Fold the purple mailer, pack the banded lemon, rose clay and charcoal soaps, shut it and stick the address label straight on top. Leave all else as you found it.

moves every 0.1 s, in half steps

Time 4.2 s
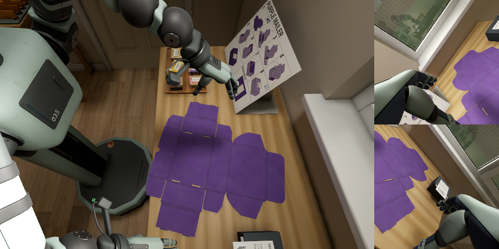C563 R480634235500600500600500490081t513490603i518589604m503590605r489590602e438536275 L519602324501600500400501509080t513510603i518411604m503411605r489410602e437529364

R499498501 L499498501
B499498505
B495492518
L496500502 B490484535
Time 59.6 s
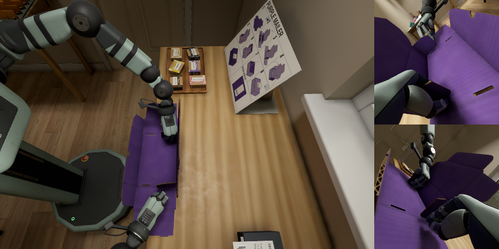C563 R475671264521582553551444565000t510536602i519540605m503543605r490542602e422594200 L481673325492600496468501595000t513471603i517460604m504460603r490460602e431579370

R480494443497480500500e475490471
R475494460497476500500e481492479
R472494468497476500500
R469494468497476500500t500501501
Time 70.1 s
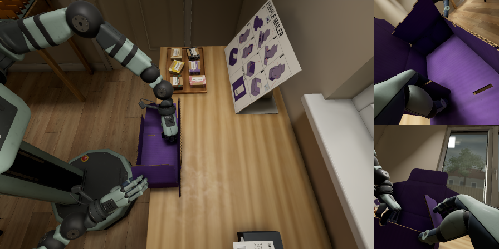C563 R459654278550548572573432495053t513509607i517570606m504579606r490577602e398624190 L481673325492600497468501595000t513471603i517460604m504460603r490461602e431580370

R508504521469480507500t500494499m500501500r500497500
R505508521466480510500t500495499i501503500r500499500
R505510518466480512500t500495499i501505500r500503500
R505512518465480514500t500494499i501506500r500505500
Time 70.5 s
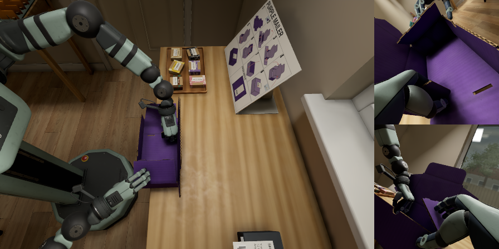C563 R459656281536567564576439521063t513502605i517576605m504580606r490576602e399615187 L481673325492600497468501595000t513471603i517460604m504460603r490461602e431580370

R503514517464482515500t500496499i500503500m500498500r500503500
R503518514467484518500t500499500i500499500m500499500e514474500
R503518511471486519500t500507501i500494501m500497500
R503512506481492512500t501516501i500490501m500495500
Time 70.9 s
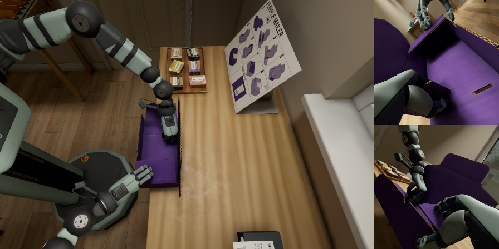C563 R460659282522583551579455540061t513503605i518574606m503579605r490580602e402609186 L481673325492600497468501595000t513471603i517460604m504460603r490461602e431580370

R502508504t501520499i500489500m500494500
Ri500493500
Rt499487499i500509499m500499500
Rt499482499i500512499r500498500
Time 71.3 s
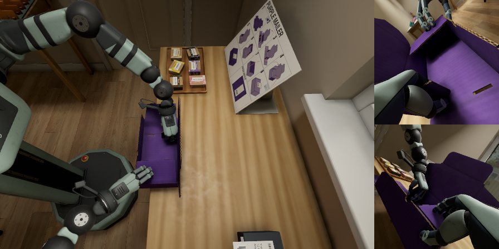C563 R459659282521584550579456541053t513510605i518572606m503578605r490580602e403608187 L481673325492600497468501595000t513471603i517460604m504460603r490461602e431580370

Rt499482498
Rt500494499i500503500r500497500
R501506501499498504500t500498500i500503500m500502500r500501500
R499506501496496504500m500503500
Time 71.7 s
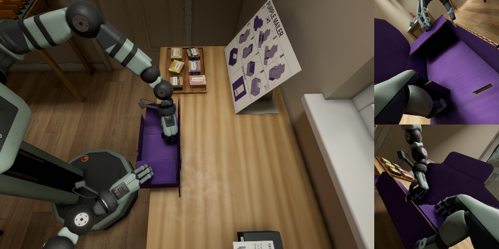C563 R459659282520585549580457542068t512498604i518579605m503579605r490580602e403608187 L481673325492600497468501595000t513471603i517460604m504460603r490461602e431580370

R497506500492494506500t500499500i500503500m500504500r500502500
R497506497489492506500t500497500i500503500m500505500r500503500
R498506496486490506500i500503500m500504500
R503506494484486502500t500496500i500504500m500506500r500503501
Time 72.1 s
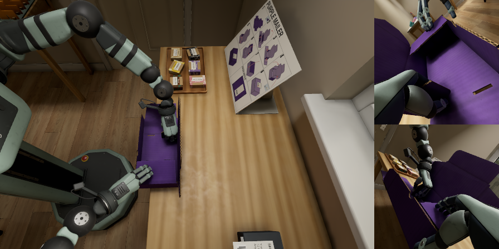C563 R458660281515589543578463550076t512495604i518583605m504585605r490585602e404605186 L481673325492600497468501595000t513471603i517460604m504460603r490461602e431580370

R505506494482486499500t500497500r500503501
R505506494482486499500
R507506496486482498500t501500500m499500500r499500500
R510506498489478495500t500501500m499498501r499499500
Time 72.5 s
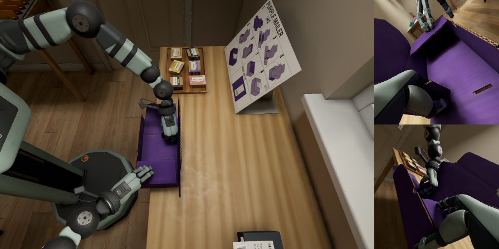C563 R459660279513593535570467563081t513493604i518586605m504589605r490587602e405603187 L481673325492600497468501595000t513471603i517460604m504460603r490461602e431580370

R511506500491476495500t500504500i500496500m500496500r499497500
R514506500494476495500m500494500r500495500
R516506501496474496500t500505500i500495500m500494500
R517508502497474497500i500497500m500493501r500495500
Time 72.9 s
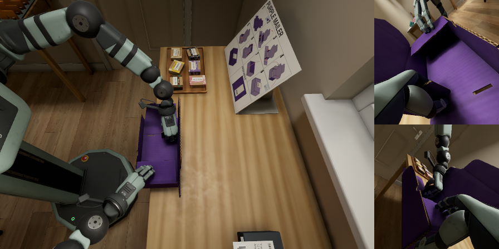C563 R461660278511594533556466575072t513498604i518581605m503584604r490583602e407601188 L481673325492600497468501595000t513471603i517460604m504460603r490461602e431580370

R517508502499474499500t500505500i500495500m500493501r500495500
R520506502500474500500t500504500m500494501r500495500
R519506504500474500500t500505500i500495500m500495500r500495500
R520506505499472499500t500504500i500496500m500495500r500495500
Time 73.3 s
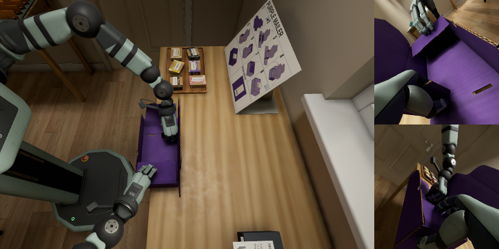C563 R464660278505593535541466585061t513503604i518575605m504578605r490576602e411601190 L481673325492600497468501595000t513471603i517460604m504460603r490461602e431580370

R521508506497470497500t500505500i500495500m500495500r500495500e528506523
R523508508496470496500i500498500m500499500r500499500e532502527
R520508508491474497500t500507500i500497500m500499500r500499500
R519508509487480496500r500499500
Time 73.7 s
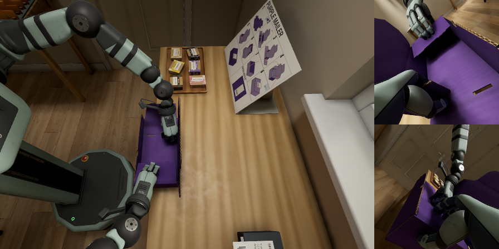C563 R468661279501595532522469592054t513507604i518572605m504576605r490574602e417600196 L481673325492600497468501595000t513471603i517460604m504460603r490461602e431580370

R514508511484484496500t500508500i500496500m500496500
R514508511483484495500
R514508511479482496500t499508500i500497500r500499500
R514512511472482498500
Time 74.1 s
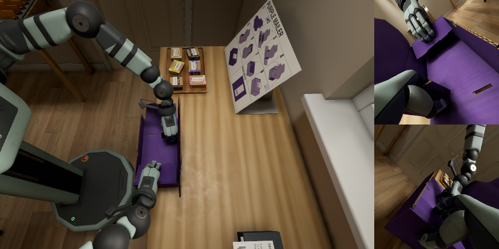C563 R470662280500598519510482598050t514508605i518569605m504572605r490572602e424596202 L481673325492600497468501595000t513471603i517460604m504460603r490461602e431580370

R512518511466482498500r500499500
R509524508463486498500t498509499i499497500m499498500r500499500
R507530504467490500500t498510499i499496500m499497500
R507532501477494501500t499511499i500496500m500497500r500499500
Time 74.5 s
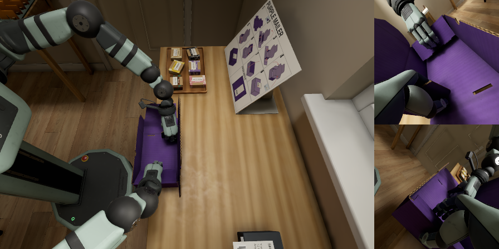C563 R471667279499600495501505600044t513511604i517566605m503570605r490572602e431590212 L481673325492600497468501595000t513471603i517460604m504460603r490461602e431580370

R508528500489498500500t500512499i500495500m500496500r500498500
R507520498t500513499i500494500m500496500
R506512497501500499500t500513498i500493499m500496500r500498500
R504506496506500500500t500514498i500493499m500496500r500498500
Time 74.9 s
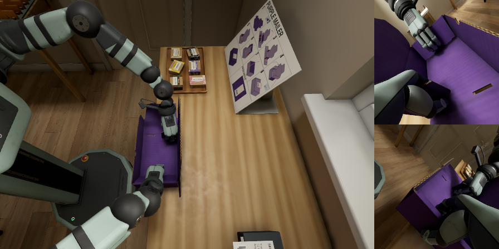C563 R472669278500600493501507600034t513517604i518562605m503566605r490569602e433591215 L481673325492600497468501595000t513471603i517460604m504460603r490461602e431580370

R503504494511500500500t500515497i500492499m500495500r500498500
R501502496513500501500t500514497i499491498m500495499r500498500
R501500496513500501500t500515496i499490498m500495499r500498500
R501498499514500500500t501514496i500490498m500496499r500497500
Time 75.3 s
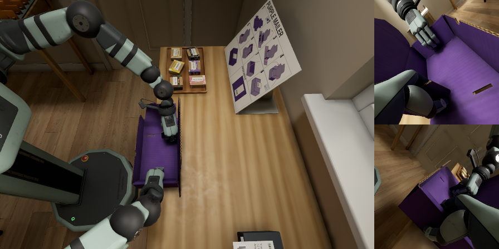C563 R472669276499600501501499600021t513524603i517557604m503560604r490567602e431592211 L481673325492600497468501595000t513471603i517460604m504460603r490461602e431580370

R501498499511500500500t501514496i500491498m500496500e490518482
R501496499t501515496i500490498m500497500r500497500
R503496497503498500500t501516495i499489497m500496499r500497500
R503496497t501517494i499487496m500495498r500497500
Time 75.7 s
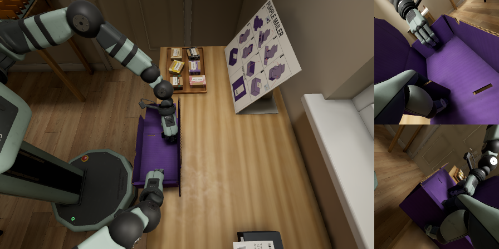C563 R472669275500600505500495600017t513527603i517556605m503558604r490564602e429594209 L481673325492600496468501595000t513471603i517460604m504460603r490461602e431579370

Rt501518494i499485496m500494499r500497499
R501498499t501518493i500484495m500494498r500496499
Rt502519493i500484495m500493499
Rt502520492i500484494m501493498r500497500
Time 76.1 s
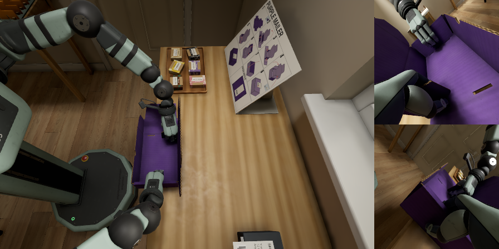C563 R472669275500600505500495600011t513530603i517553605m503554604r490560601e429594208 L481673325492600496468501595000t513471603i517460604m504460603r490461602e431579370

Rt502521491i500484494
Rt502522490i500484494m500494498r500498500
Rt502522489m500495498r500497500
Rt502522490i498486495m500496499
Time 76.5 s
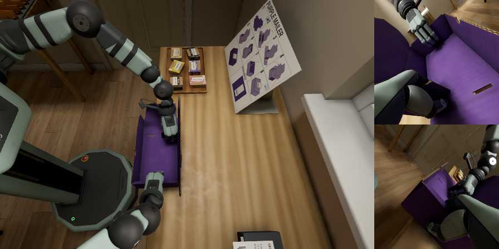C563 R472669274500600505500495600004t513532602i519549604m503550603r490557601e429594208 L481673325492600496468501595000t513471603i517460604m504460603r490461602e431579370

Rt503524489i498485494m500495499r500497500
Rt503525487i498484493m500494498r500497500
Rt504527486i499482492m500493497
Rt503525487i500484493r500497500
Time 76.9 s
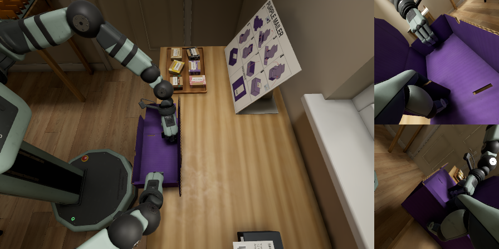C563 R472669274500600505500495600004t512533603i517548604m503550603r490553601e429594208 L481673325492600496468501595000t513471603i517460604m504460603r490461602e431580370

Rt503519492i502488495m501496498
R503502506t502514495i499491497m501497499r500499500
R506508505497500500500t500511496i498493497m500498499
R507512504t500509497i498494498m500499500
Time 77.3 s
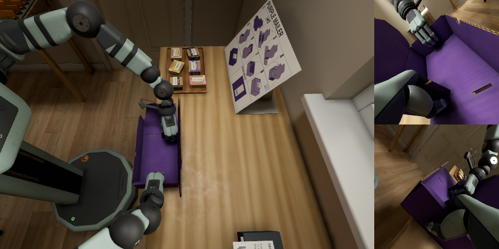C563 R473669275500600504500496600005t513531603i518548604m504549603r490552601e429594208 L481673325492600497468501595000t513471603i517460604m504460603r490461602e431579370

R510514504494500500500t500508497i499495498
R513518504494500500500t499507498i499496499m500500501
R514522502494500500500t499506499
R511518502t498505499i500497499
